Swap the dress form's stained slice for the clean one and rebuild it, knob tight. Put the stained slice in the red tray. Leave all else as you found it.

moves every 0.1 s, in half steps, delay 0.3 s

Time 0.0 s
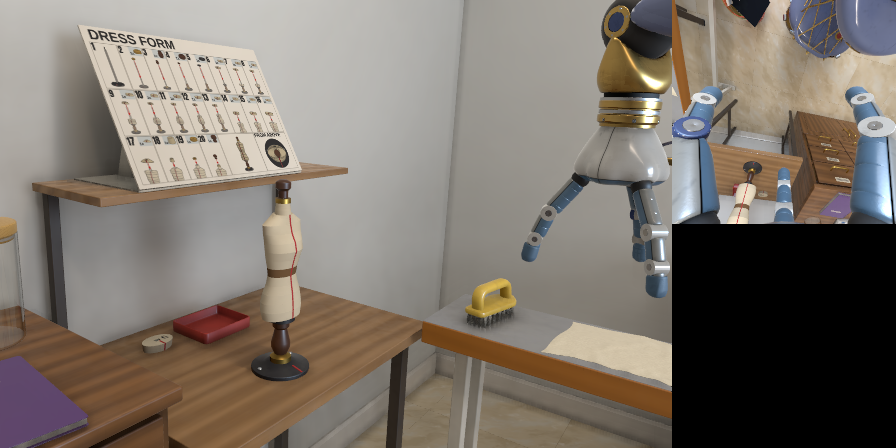C512 R577541397500600500420500439142t500418647i571541647m429541647e608472322

hold
R500494500
R500480500e500482500
R500466500e500464500
R500464500e500458500
R500470500e500466500
R500484500e500482500
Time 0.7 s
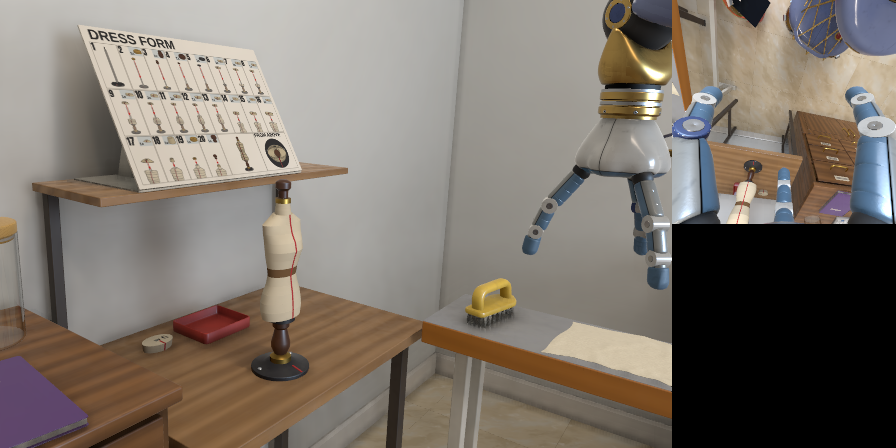C512 R577539397500600500420500439142t500418647i571541647m429541647e608471321

hold
hold
hold
hold
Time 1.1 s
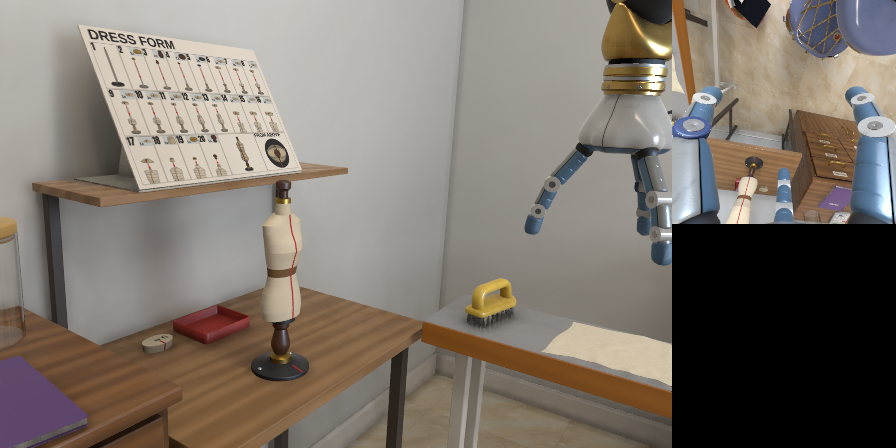C512 R577533397500600500420500439142t500418647i571541647m429541647e608463322

R489494506500522500500t500504500i496498500m504498500
R476490510500548500500t500510500i492495500m508495500
R465488514500576500500t500512500i490494500m510494500
R459488515500598502500t500510500i491495500m509495500
R459486515500606502500t500507500i491495500m509495500
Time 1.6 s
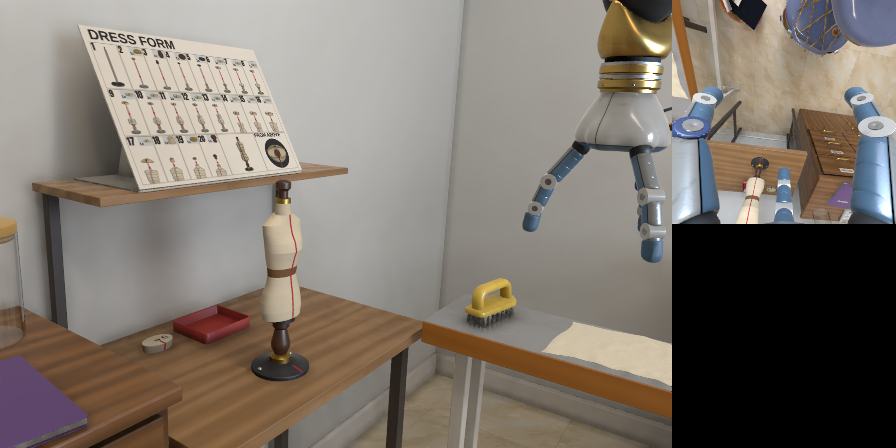C512 R575532398500600500414500450142t500420647i568540647m432540647e607464322

R461486514500610502500t500506500i491495500m509495500
R463488512502610502500t500505500i491495500m509495500
R465488512502610502500t500506500i491495500m509495500
R467490513500610502500t500507500i491495500m509494500
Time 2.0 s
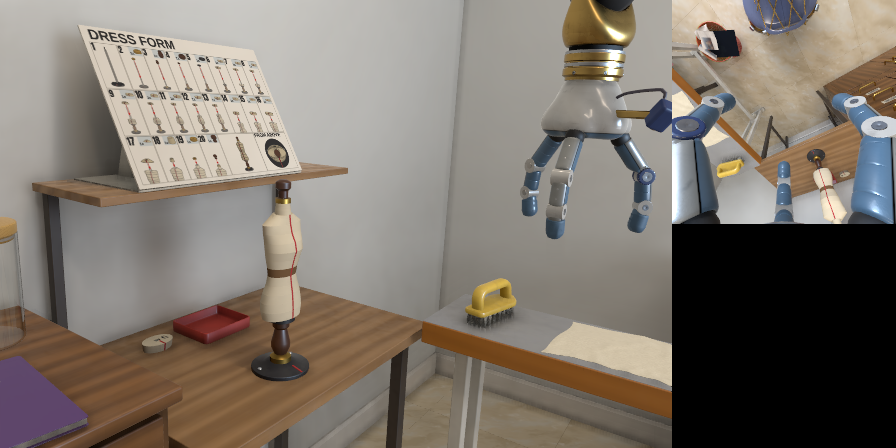C512 R567529401500600500402500522116t500433647i557533647m443533647e604465327

R467490513500610500500t500508500i491494500m509494500
R469490515502610500500t500508500i490494500m510494500
R467490515502610500500t500508500i490494500m510495500
R469490515500610500500t500508500i490494500m510494500
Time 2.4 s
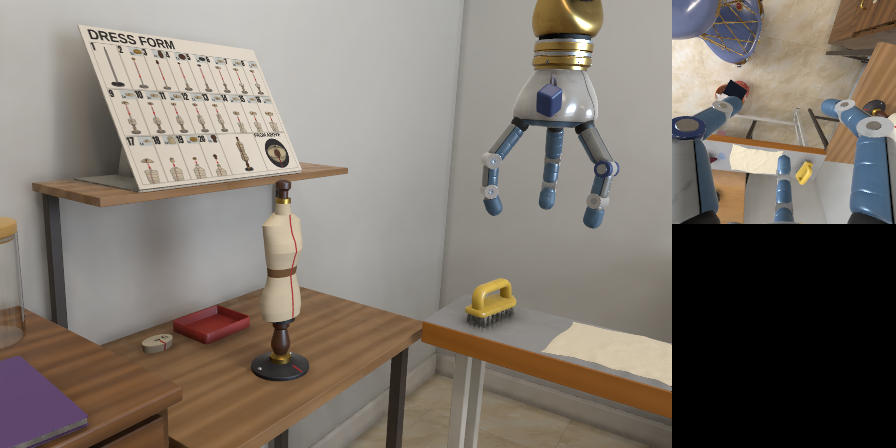C512 R559527403499600501452499587094t500441647i546527647m454526647e600466331

R469490517500610500500t500508500i489494500m511494500
R469490517500608502500t500510500i495497500m505497500
R466490519500610502500t500512500i495497500m505497500
R466490521500610500500t500512500
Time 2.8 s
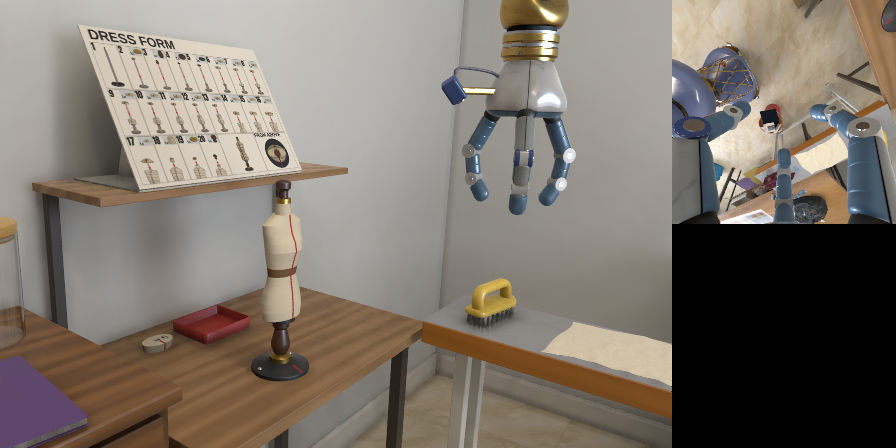C512 R552524407501600501534498594070t500451647i535520647m465520647e594469336

R466492521500610502500t500508498i486492496m514492496
R464490522500610502500t500502500i499500500m501500500
R462488522500604500500t500502500
R464490520502584500500
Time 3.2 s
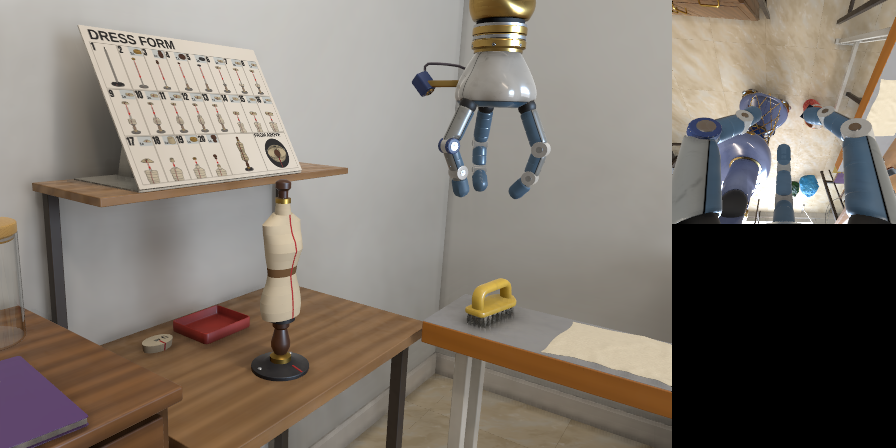C512 R544522411501600500593499537052t500464647i529516647m471516647e586473342

R473492516502558500500
R486496508500530500500
R495500503
hold
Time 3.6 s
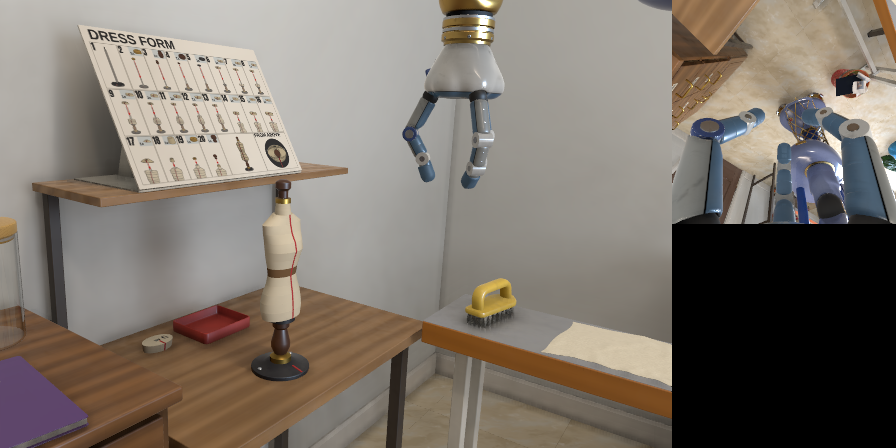C512 R536519416500600500595500468049t500467647i528516647m472516647e578480349

R500498498500500502500
R500500500
hold
B502500500
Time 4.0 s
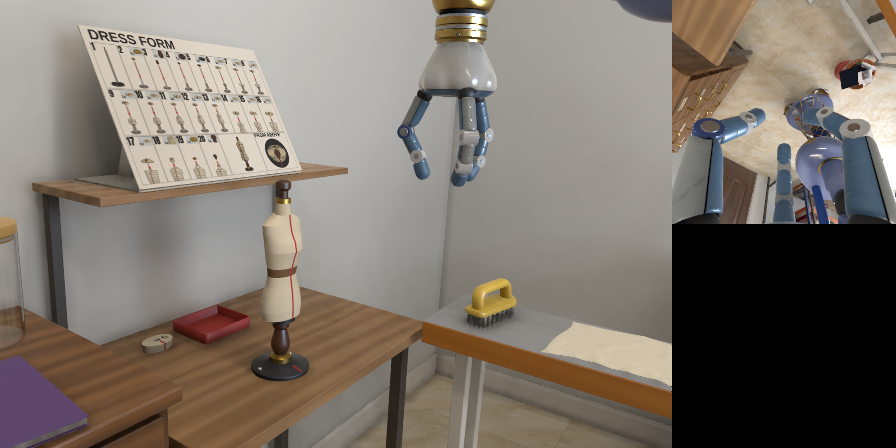C512 R535519416500600500592500460049t500467647i528516647m472517647e576483351

B507500500
B512500500
B516500500
B521501500
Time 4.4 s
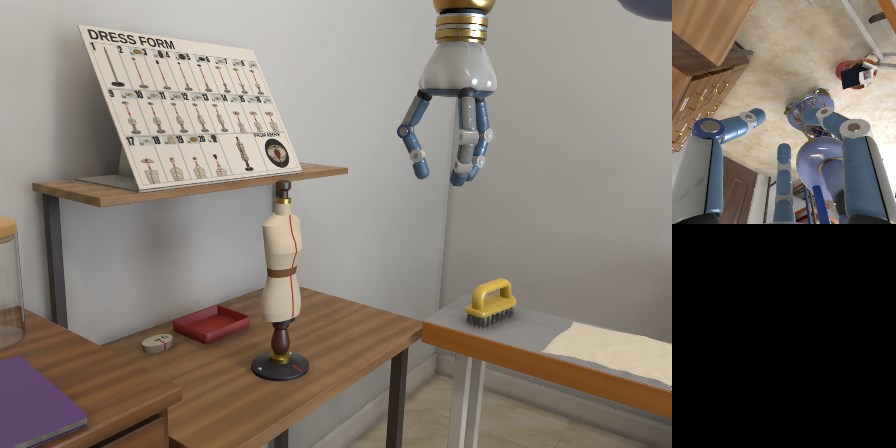C512 R534519417500600500591500460049t500467647i528516647m472517647e576482352

B525501500
B529500500
B533500500
B536501500
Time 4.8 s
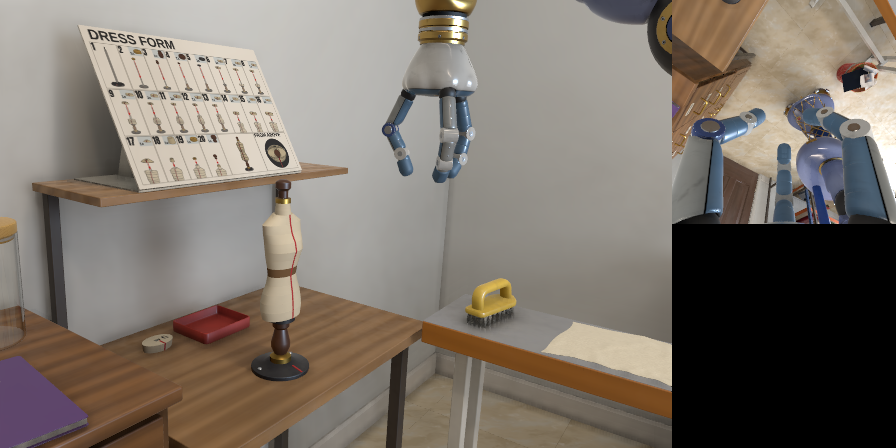C512 R529519423500600500592500460049t500467647i528516647m472517647e572482357

B538501500
B540501500
B542500501
B544500501
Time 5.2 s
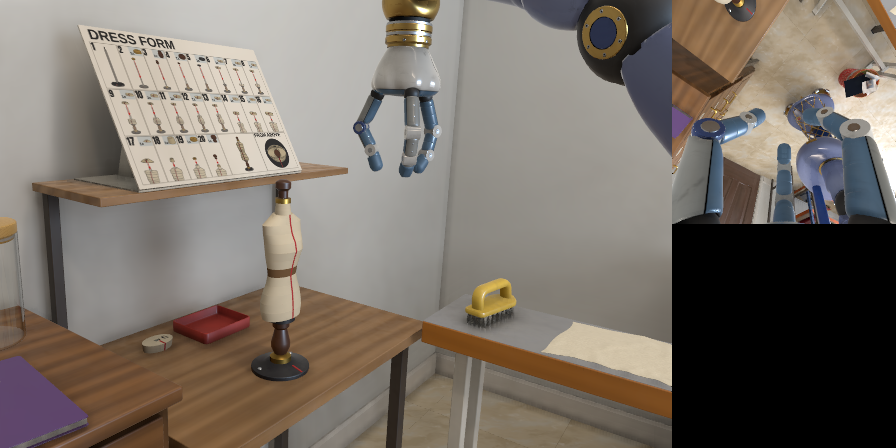C512 R520519435500600500592500460049t500467647i528516647m472517647e563482368

B545501500
B544501500
B544501500
B544501500
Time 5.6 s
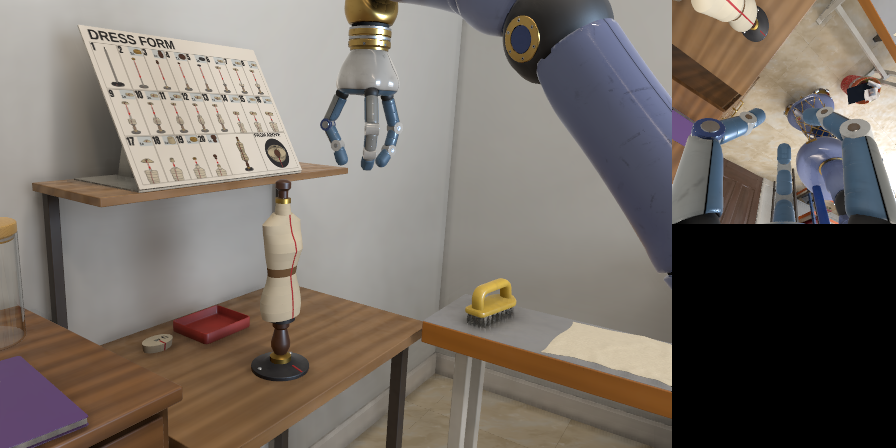C512 R508519450500600500592500460049t500467647i528517647m472517647e551482383

B542501500
B540500500
B538500500
B535501500
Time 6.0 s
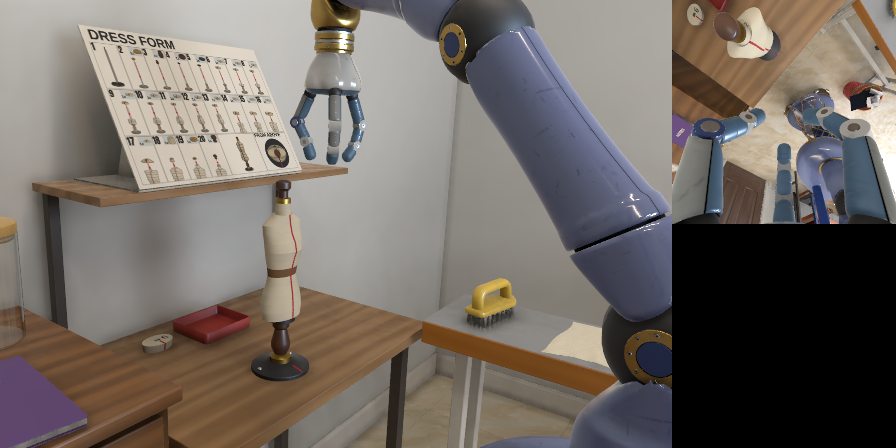C512 R496520466500600500592500460049t500467647i528516647m472517647e539482399

B532501500
B528500500
B524500500
B520500500
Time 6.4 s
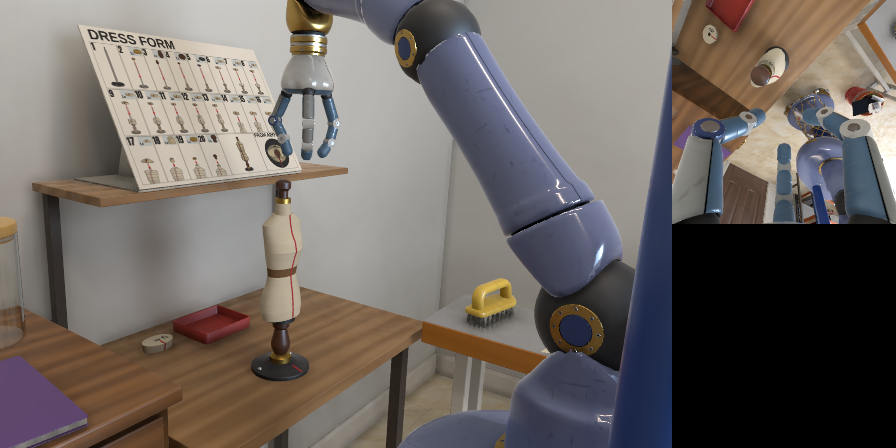C512 R486519478500600500592500460049t500467647i528517647m472517647e529482412

B516501500
B511501500
B505500500
hold
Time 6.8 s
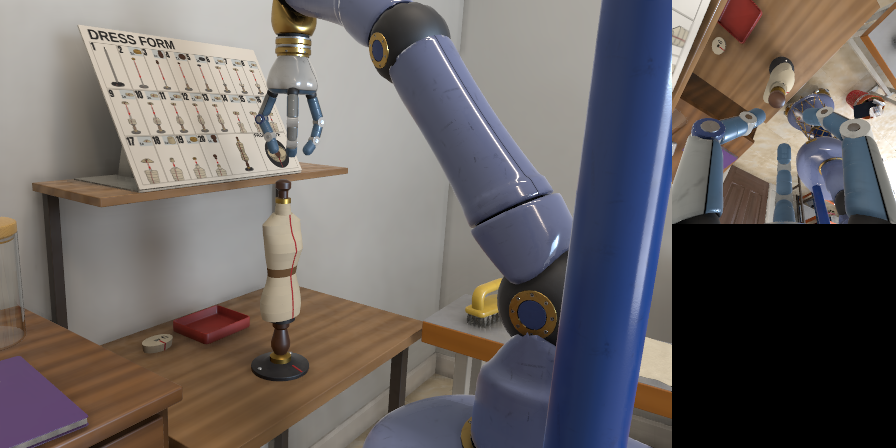C512 R480519486500600500592500460049t500467647i528517647m472517647e522482421

hold
hold
R498510502500506500500
R496522501500514500500
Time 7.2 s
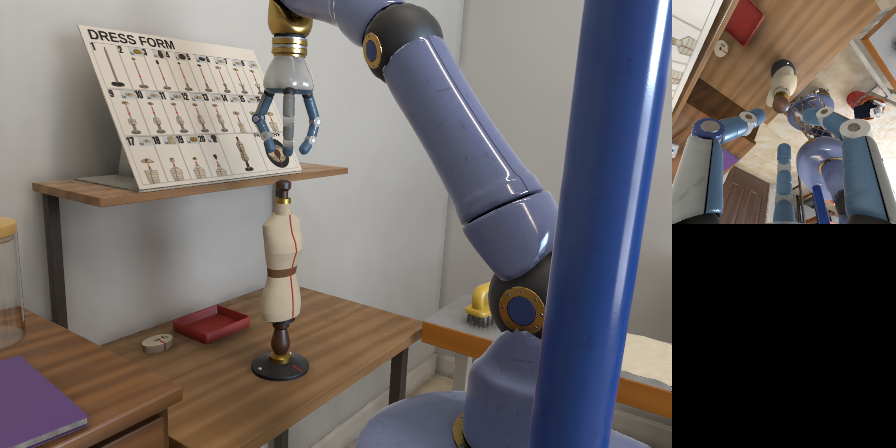C512 R479519488500600500592500460049t500467647i528517647m472517647e520482423

R493538503502528500500
R493550503502540498500
R496550501502538498500
R498544502502526500500
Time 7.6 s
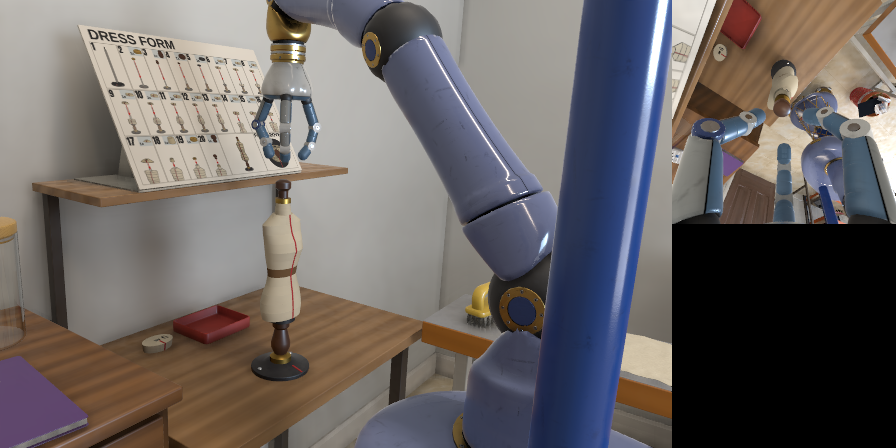C512 R478522488500600500589500455049t500467647i528517647m472517647e520482423

R500532500500514500500
R500520500
R500510500
hold
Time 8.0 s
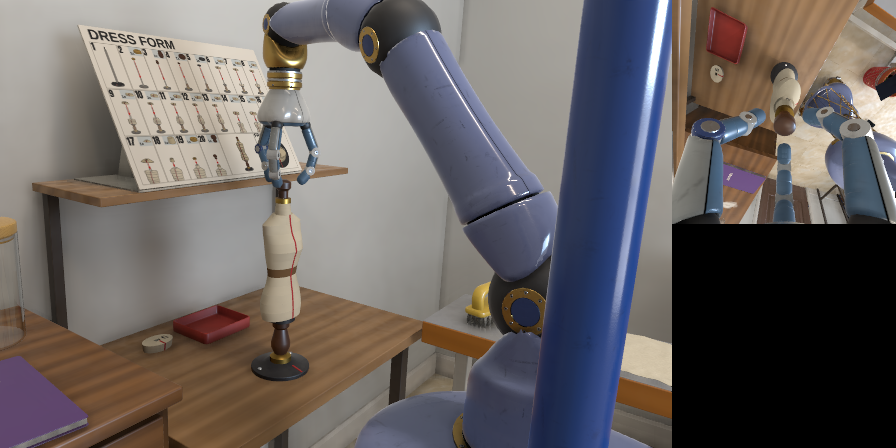C512 R477534489500600501574500433049t500467647i528517647m472517647e519481420

hold
R500500500
Rt500503500i497498500m503498500
Rt500509500i492495500m508495500
Rt500512500i489493500m511493500
Rt500512500i489493500m511493500
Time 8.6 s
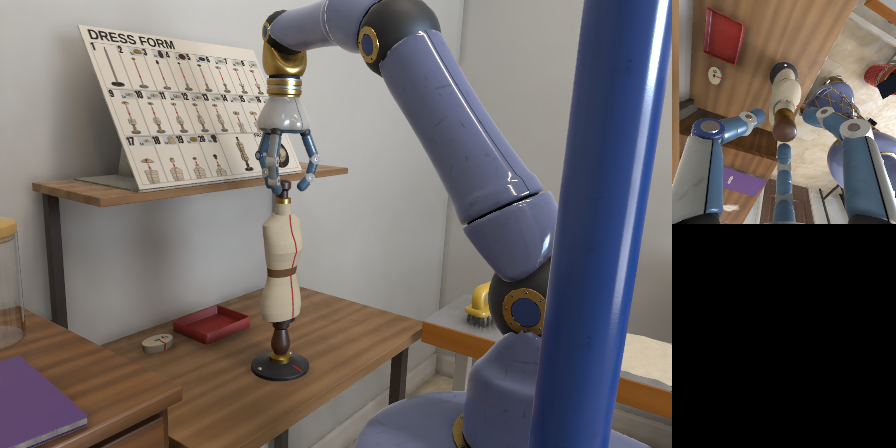C512 R477536489501600501573500432049t500467647i528516647m472517647e519481419

Rt500503499i495497498m505497498
Rt500511496i486492493m514492493
Rt500518491i476487485m523487485
Rt500524487i470483479m530483479
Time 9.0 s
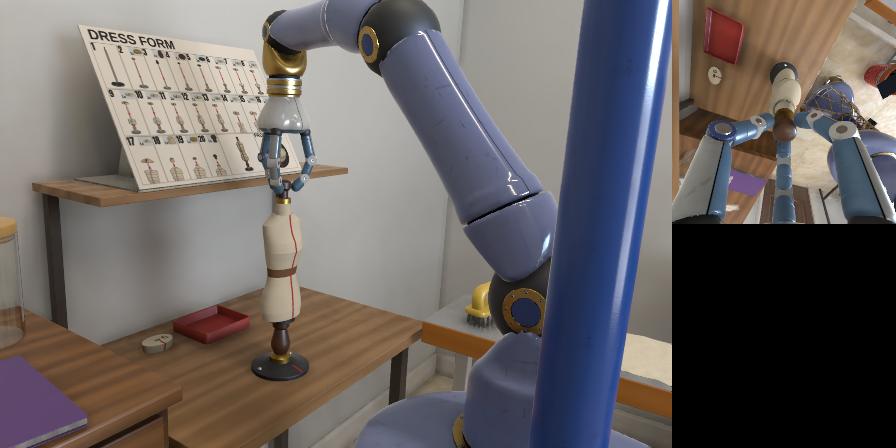C512 R477536489501600501573500432025t500480647i518510648m482510647e519481419

Rt500522488
R500498500500496500500
R500498500500490500500t500521488
R500498500500488500500
R500498500500488500500i472484480
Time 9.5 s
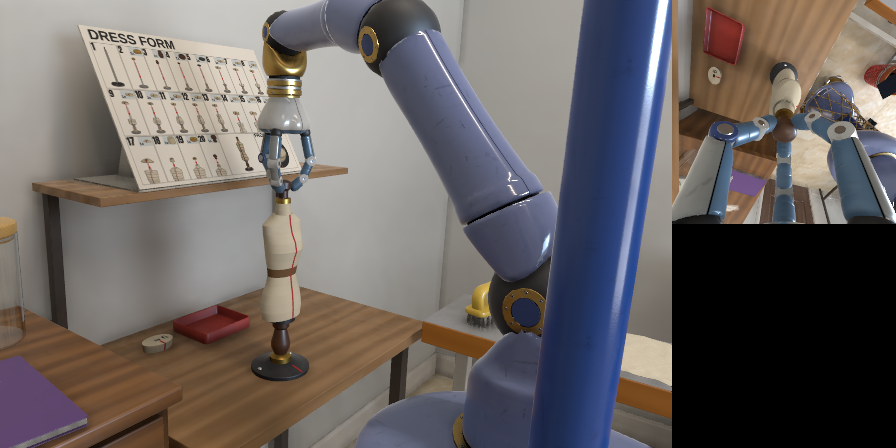C512 R477536489501600501574500433021t500482645i517509646m484509646e519481419

R500498500500488500500
R498498500500488500500
R498498500502488500500m530486480
R500498498502488500500
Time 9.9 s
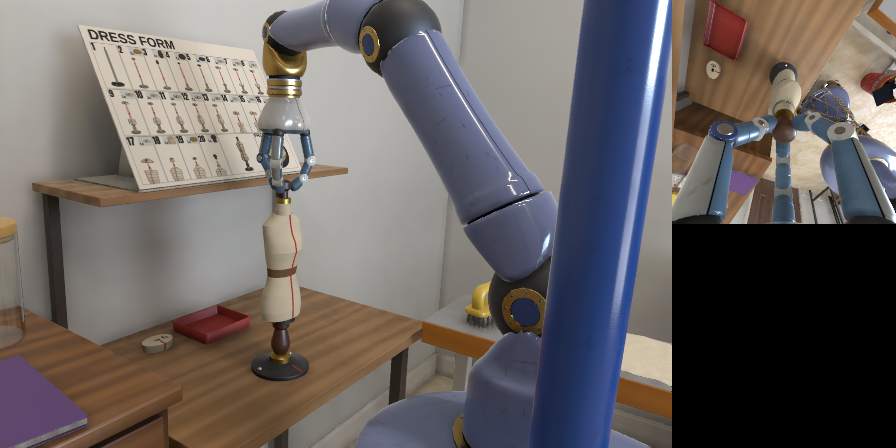C512 R477536489501600501579500439021t500482645i515510646m483508646e519481419

R500498498500490500500i475481480m531487480
R498498500500490500500
R498498498500488500500
R500498498500486500500i476480481m532489480
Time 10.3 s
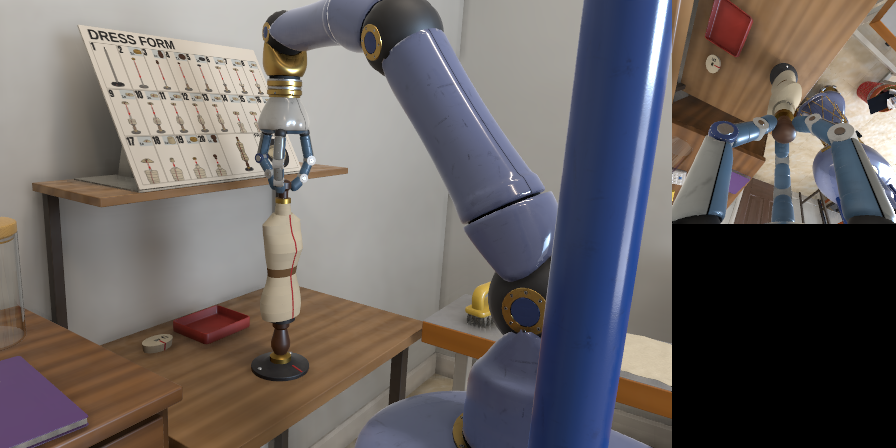C512 R477536489501600501584500446021t500482645i514511646m482507646e519480419

R500498500500486500500
R500498500500488500500
R500498498500488500500i477478480m533491479
R500496498500486500500
